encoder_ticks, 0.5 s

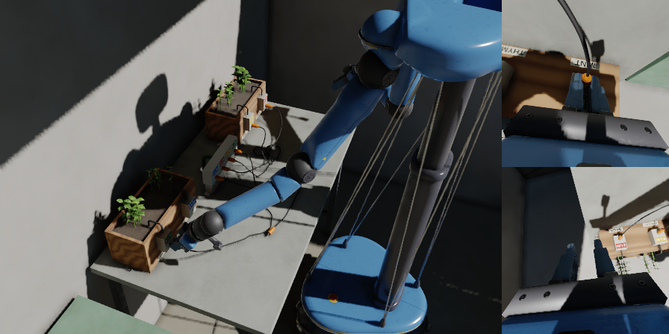R joints 54 -9 109 40 -78 -63, 410 -440 179, 71 9 -70, -13 99 0, 30. L joints 52 29 44 37 -49 -64, 527 633 86, 64 9 -76, -14 99 0, 14. Torso joints 816. Base. Camera -207 1413 1350, 37 -65 -66, -86 -50 1
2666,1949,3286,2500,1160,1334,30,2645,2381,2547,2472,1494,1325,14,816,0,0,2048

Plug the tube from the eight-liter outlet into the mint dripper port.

2657,1952,3282,2495,1165,1340,30,2631,2430,2454,2527,1549,1276,0,816,-1,0,2048
